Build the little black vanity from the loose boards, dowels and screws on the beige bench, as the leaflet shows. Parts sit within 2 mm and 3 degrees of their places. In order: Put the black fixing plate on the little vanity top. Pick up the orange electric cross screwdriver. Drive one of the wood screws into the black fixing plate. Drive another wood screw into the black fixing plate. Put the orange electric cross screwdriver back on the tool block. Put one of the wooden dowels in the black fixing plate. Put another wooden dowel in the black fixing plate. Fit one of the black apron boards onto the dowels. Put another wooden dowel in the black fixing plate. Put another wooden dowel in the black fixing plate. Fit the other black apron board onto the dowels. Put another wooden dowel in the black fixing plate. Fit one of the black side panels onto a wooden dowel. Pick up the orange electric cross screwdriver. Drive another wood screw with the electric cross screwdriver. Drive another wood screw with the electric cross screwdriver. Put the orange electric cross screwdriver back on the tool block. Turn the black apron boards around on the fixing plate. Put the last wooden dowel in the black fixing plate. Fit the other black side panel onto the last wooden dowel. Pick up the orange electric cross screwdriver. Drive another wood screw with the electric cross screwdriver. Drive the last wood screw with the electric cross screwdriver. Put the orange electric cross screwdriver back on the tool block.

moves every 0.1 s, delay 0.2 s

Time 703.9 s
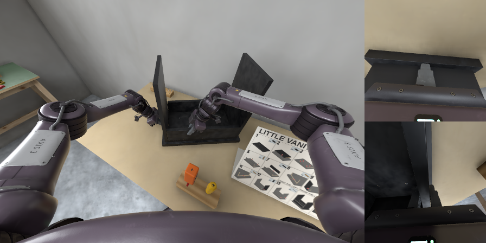C551 R513644349458591498505500400018e595566300 L475662376552585503494500600000e422567306 E500550

L518498499
L520498499
L521498499
L522497499
L523497498
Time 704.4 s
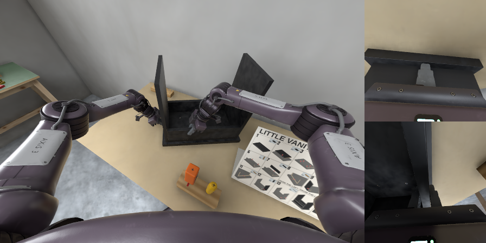C551 R514644349458591498505500400018e596566300 L476663376550586503493500600000e424567306 E500550

hold
hold
hold
L519497498
L514497498
L509498497
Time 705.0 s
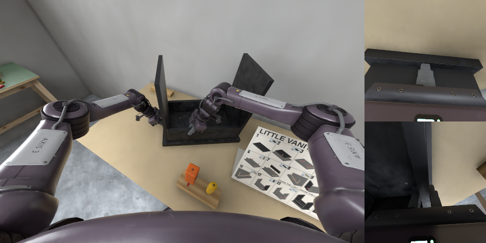C551 R514644349458591498505500400018e596566300 L476663376550587504493500600000e425567306 E500550

L504498497
L497497498
L491495498
L487490498500500498500
L486484498500501498500
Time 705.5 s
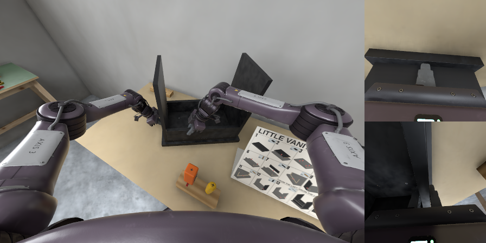C551 R512644349458591498505500400018e594566301 L474662376553585503495500600000e421567305 E500550

L487480497500501498500
L487479497500501498500
L490483498500501498500
L494488499
L497495499500500499500
